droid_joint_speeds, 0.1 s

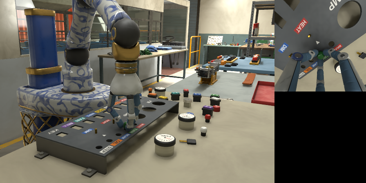R joints 36 40 3 81 -2 59 -49, 511 -300 65, 1 0 -100, 96 28 1, 17, tips 0 -15 146, 14 9 146, -15 9 146. Torso joints 495. Base. Camera 847 -855 322, -46 85 -24, 88 48 1

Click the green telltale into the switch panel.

[0.00, 0.00, 0.00, 0.00, 0.00, 0.00, 0.00, 0.87, 0.000, 0.000, 0.000, 0.003, 0.012, 0.001, -0.002, 0.012, 0.001, 0.000, 0.000, 0.000, 0.00]
